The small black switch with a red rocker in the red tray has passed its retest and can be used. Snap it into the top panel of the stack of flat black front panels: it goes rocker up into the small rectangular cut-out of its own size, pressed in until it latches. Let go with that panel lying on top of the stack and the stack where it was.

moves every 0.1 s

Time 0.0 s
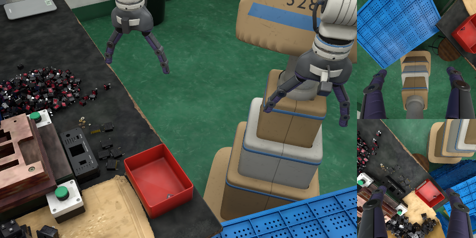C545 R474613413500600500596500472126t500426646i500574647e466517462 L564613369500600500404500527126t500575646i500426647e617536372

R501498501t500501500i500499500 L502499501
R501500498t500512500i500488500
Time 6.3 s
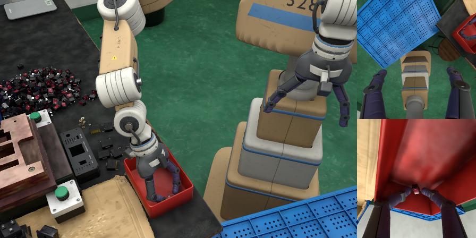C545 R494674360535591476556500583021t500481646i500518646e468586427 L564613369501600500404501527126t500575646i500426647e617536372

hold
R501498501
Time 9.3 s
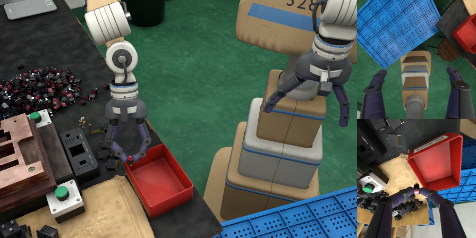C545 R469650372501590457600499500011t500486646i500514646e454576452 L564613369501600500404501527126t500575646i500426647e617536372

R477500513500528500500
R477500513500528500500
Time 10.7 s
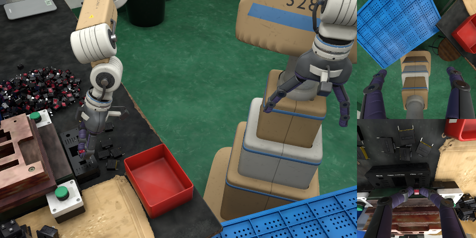C545 R438662385462591483538499408011t500486646i500514646e456580447 L564613369501600500404501527126t500575646i500426647e617536372

R498511499
R499506499499502500500
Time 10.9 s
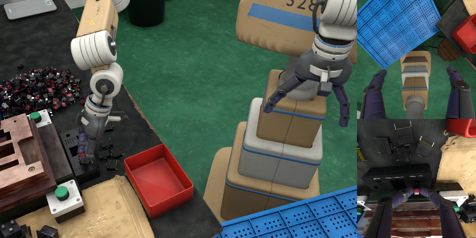C545 R437664384461591484536499407011t500486646i500514646e457581446 L564613369501600500404501527126t500575646i500426647e617536372

hold
hold
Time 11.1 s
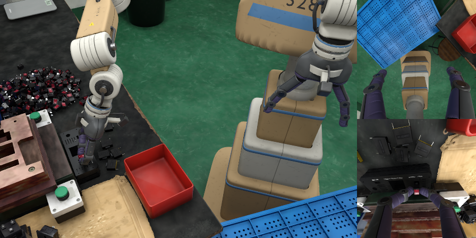C545 R437665384461591484535498406011t500486646i500514646e457582446 L564613369501600500404501527126t500575646i500426647e617536372

hold
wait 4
R501500501501498501500
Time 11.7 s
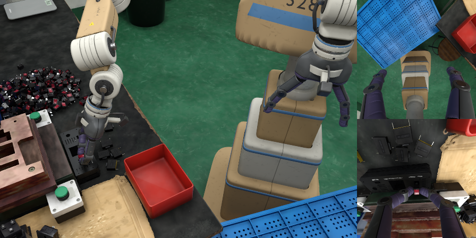C545 R437665384461591483536498407011t500486646i500514646e457582446 L564613369501600500404501527126t500575646i500426647e617536372

R501502500503496501500
R501503500
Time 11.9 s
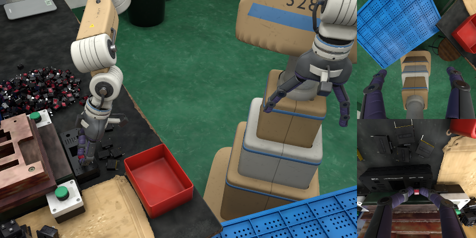C545 R437666384461591485539501408011t500486646i500514646e458582445 L564613369501600500404501527126t500575646i500426647e617536372

R502501500
R503500501
